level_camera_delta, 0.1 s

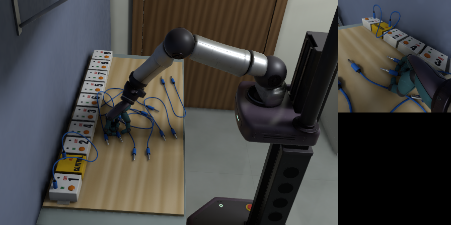R -116 1101 1249, 17 90 -41, -92 -1 -39, 11, tips 18 29 106, 17 65 107, 7 44 74, -10 40 66, -21 39 59. Base. Camera 1111, 5 61 79, 100 -7 0

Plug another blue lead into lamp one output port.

R500500500500500500499t499500500i500501500m499500499r500500499l501500500 B500500500
